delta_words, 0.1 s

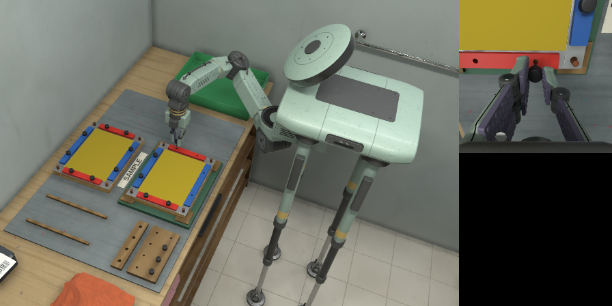R -80 1340 1336, 0 100 0, -94 0 34, 15. Base. Camera 1457, 7 72 69, 100 -10 0

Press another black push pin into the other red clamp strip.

R down 1 close 15 B500500500
